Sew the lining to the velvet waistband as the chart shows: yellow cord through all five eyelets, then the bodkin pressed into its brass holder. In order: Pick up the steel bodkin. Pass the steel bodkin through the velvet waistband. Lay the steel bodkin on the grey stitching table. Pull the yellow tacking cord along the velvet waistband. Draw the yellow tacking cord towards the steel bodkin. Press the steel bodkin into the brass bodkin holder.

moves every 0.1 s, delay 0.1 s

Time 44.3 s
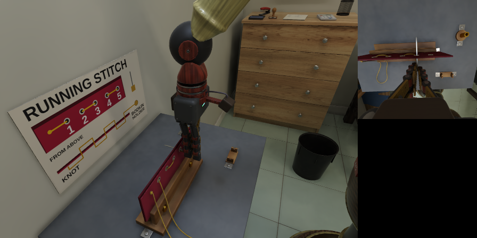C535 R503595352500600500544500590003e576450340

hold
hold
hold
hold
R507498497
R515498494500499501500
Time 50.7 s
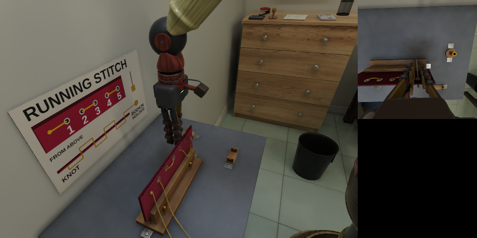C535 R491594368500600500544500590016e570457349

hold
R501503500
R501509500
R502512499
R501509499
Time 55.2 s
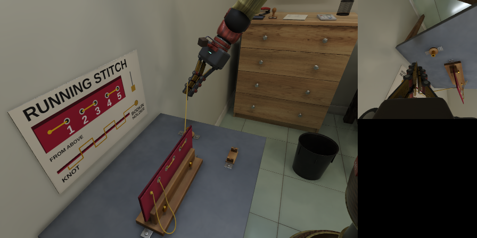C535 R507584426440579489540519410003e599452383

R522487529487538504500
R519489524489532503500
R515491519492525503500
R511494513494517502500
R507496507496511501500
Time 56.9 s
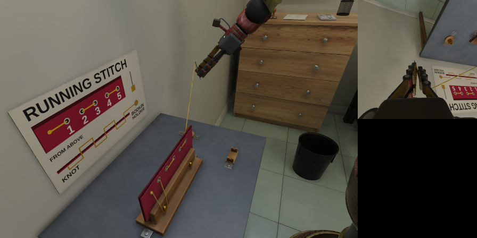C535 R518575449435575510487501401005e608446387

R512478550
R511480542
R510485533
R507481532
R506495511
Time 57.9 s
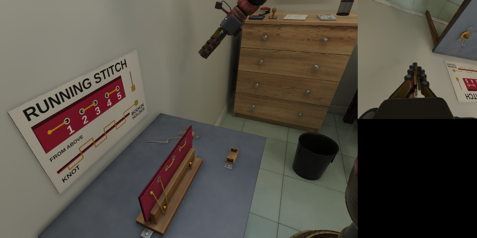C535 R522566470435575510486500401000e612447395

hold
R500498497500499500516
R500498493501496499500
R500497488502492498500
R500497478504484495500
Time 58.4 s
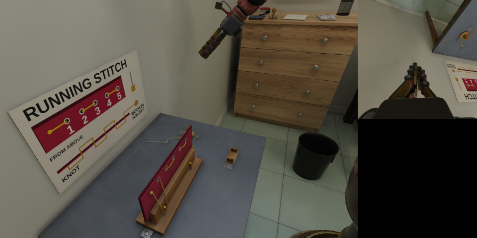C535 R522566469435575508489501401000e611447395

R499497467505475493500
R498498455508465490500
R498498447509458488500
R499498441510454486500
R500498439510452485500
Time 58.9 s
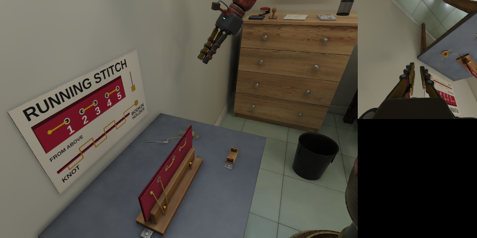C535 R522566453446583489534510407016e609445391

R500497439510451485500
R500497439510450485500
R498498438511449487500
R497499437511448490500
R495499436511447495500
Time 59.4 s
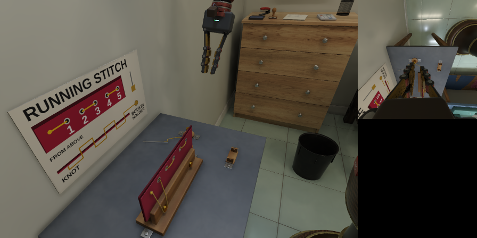C535 R522566420487597478596506474016e596441376

R493499436511447499500
R492500436510448503500
R491501438510448505500
R491501441509450505500
R491501445508452505500
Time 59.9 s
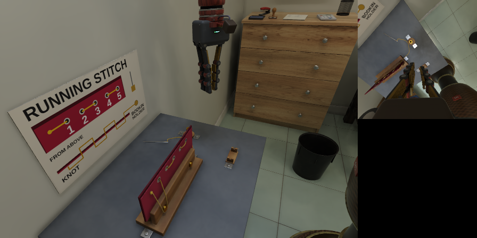C535 R518567389500600494579504561016e594434355

R492501451506458505500
R493500458505464504500
R495500467504472503500
R496499474503478503500
R499499483502485502500
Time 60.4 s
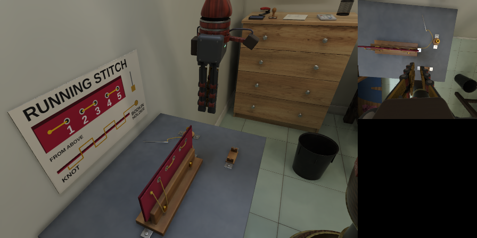C535 R514568368495600503530499595016e596432344

R500498489501491502500
R501499495500496501500
hold
hold
R502498500500500500500
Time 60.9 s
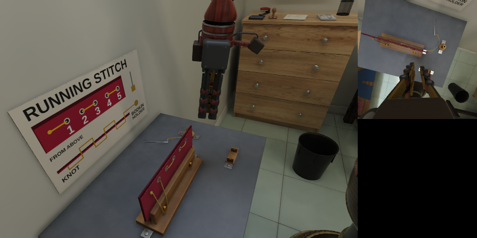C535 R513568362492600504514497599016e597431341

R502498500
hold
R501499499501498500500
R499500496503494500500
R497502489507485501500
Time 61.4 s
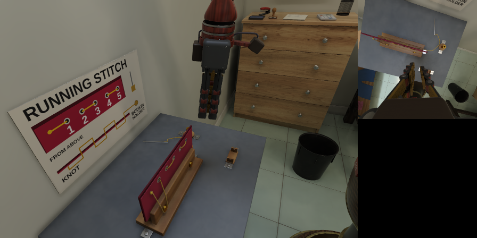C535 R513568362492600505512496599016e596431341

R495505481512475501500
R494507473518466501500
R492507468521459502500
R491509466523454502500
R490509465523453502500
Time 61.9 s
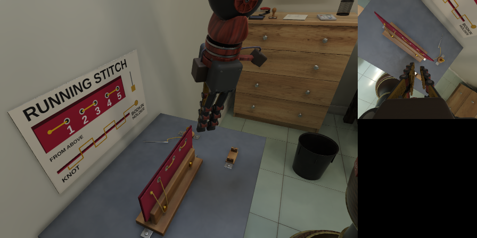C535 R510572350483595524462471588016e596432329

R489509465523453502500
R489509465523453502500
R490511465524453502500
R489512466526454502500
R490515472529459502500
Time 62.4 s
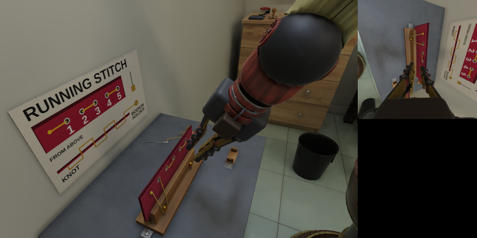C535 R504577335457583536419447526016e598437319

R490518479533465503500
R491521487534472504500
R491522493534478506500
R492521498533483508500
R494521500533486509500
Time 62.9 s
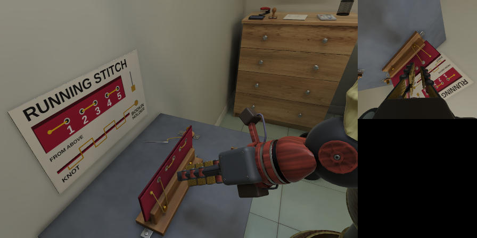C535 R498588324430555545429454446016e592460307

R494520501533487509500
R495521502533488508500
R495520501531488508500
R496518501528489508500
R497514502523491507500
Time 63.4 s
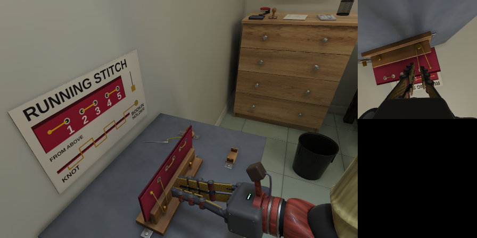C535 R495598324416522549447482417016e581483300

R499509502516494505500
R500503502509497503500
R501500501
hold
hold
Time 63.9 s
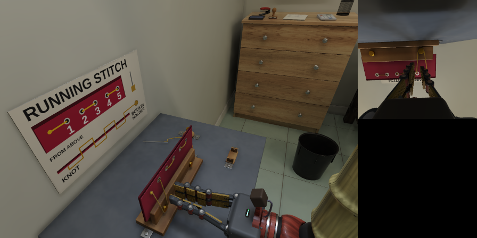C535 R493603324410504544456500410016e576499301

hold
R501498501
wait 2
R497498503
R492497505
R488497508
R487497508
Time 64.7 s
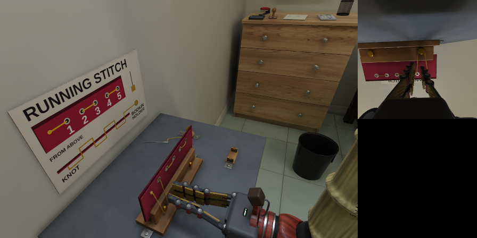C535 R491603325410504544456500410016e575499302

R488497507
R491497505
R496498503
hold
hold
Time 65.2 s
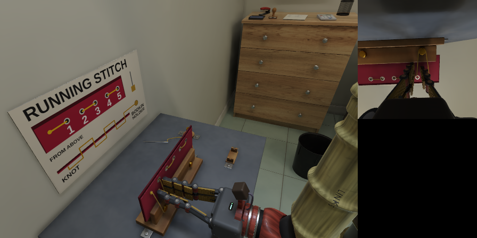C535 R486603328410504544456500410016e574499305

R501498500500500500484
hold
hold
hold
hold
hold
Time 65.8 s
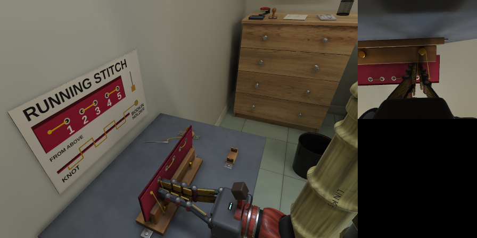C535 R486603328410504544456500410001e574499305

hold
hold
R507498497
R513499494
R520499489
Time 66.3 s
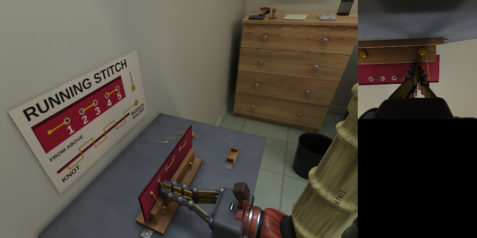C535 R488603327410504544456500410000e574499303

R522499487
R523500486
R523501487
R519500490
R513499493
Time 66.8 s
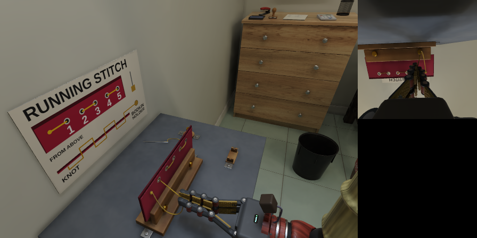C535 R498604321410504544456500410000e578499298

R507499497
hold
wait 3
R502498500
hold
hold
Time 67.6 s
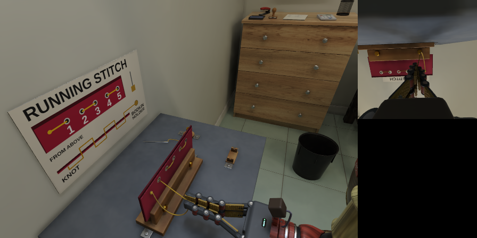C535 R500604319410504544456500410000e579499296

hold
R502493499498500499500
R504486498495501497500
R507474496490502493500
R511466494485503490500
R512458493482503488500
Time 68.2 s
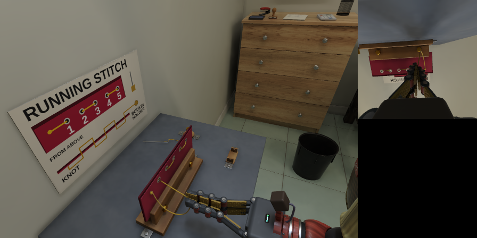C535 R502598318412514545454495411000e585483296

R512456494480504487500
R507456496479506487500
R502458498478508487500
R493460502477510488500
R486461506476512488500
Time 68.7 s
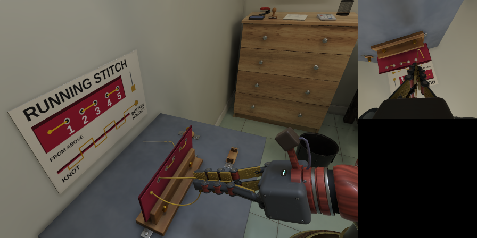C535 R505578316422547541444476421000e602448306

R479463510476515488500
R475465511476516489500
R474468510478516490500
R476471510480514491500
R477475511482514492500
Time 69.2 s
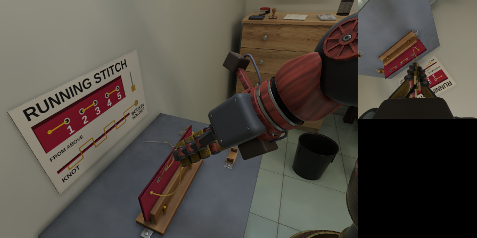C535 R495563320441573535423463447000e603434314

R476480513483514492500
R473484514483516492500
R467492516483518490500
R462501518483520489500
R459509519483521488500
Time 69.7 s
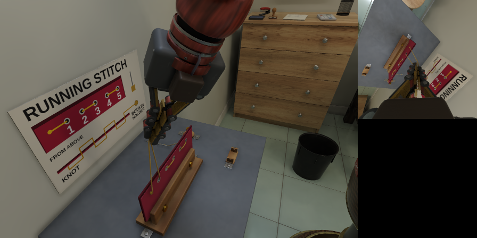C535 R481555327462589523408466481000e592430321

R459514520485521488500
R461519519487520489500
R465523518489519491500
R471528516491516492500
R477531513493514494500
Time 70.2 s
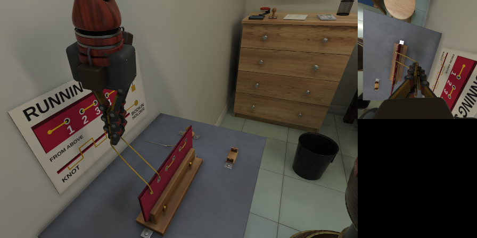C535 R459565336489599507404488524000e562457330

R481534510495512495500
R485535509497510497500
R489536507498508498500
R493535505499506499500
R498532502499504500500
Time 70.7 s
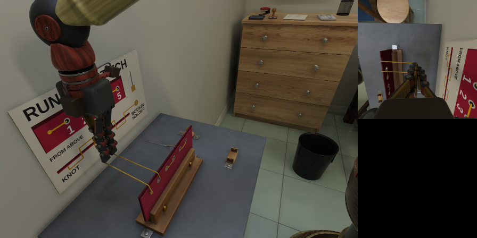C535 R451584340500600501409500542000e550479334

R502529500
R503522500
R503515500
R501506501
hold
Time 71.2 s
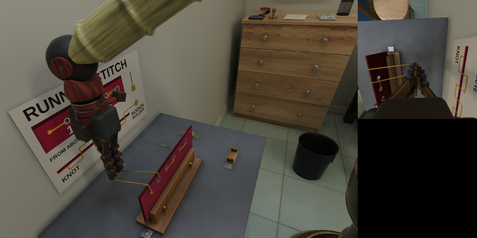C535 R452596340501600499410502544000e548484334

hold
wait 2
R504499499
R509500496
R515501493
R520503491
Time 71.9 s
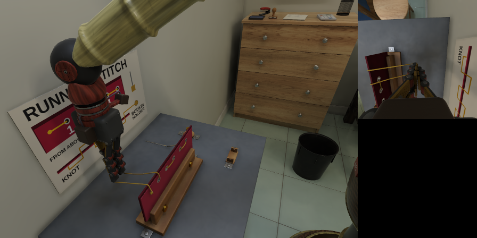C535 R454597339501600499410501544000e549482334

R522506490
R519511492
R513511495
R508509497500500500521
R505503498
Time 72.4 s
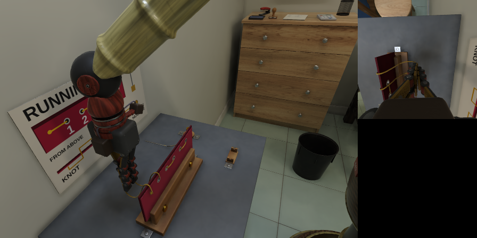C535 R462602335500600500410500544000e552476332

hold
hold
hold
hold
hold
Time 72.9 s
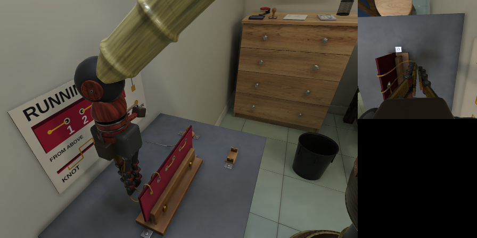C535 R463603335500600500410500544011e552476331

hold
hold
hold
hold
hold
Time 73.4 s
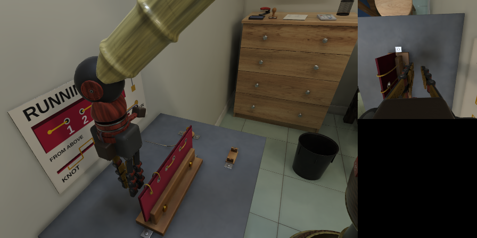C535 R463603335500600500410500544021e552476331

R500493505
R498488510
R496479518500502500500
R496475524500506500496
R499477527500514500500
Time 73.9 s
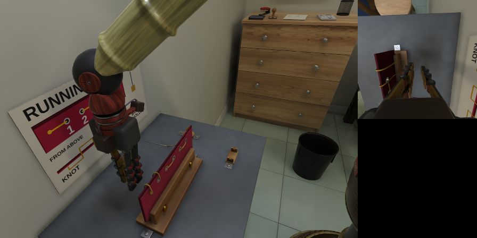C535 R461599338500600500410500544021e552475333

R505485527500523500500
R512494528500535500500
R516498529500543500500
R519501531500548499500
R519500531500549500500
